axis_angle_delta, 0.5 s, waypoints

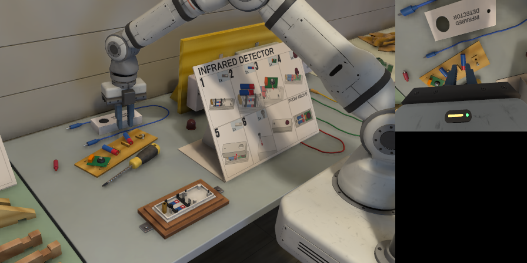R 658 249 65, 0 1 -100, -23 -97 -1, 20. Base. Camera -181 774 631, 62 -60 -51, -66 -74 6

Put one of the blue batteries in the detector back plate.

position: 0.0 -0.7 -3.0; rotation: -0.07 0.01 -1.00 0.8
base: 0.0 0.0 0.0
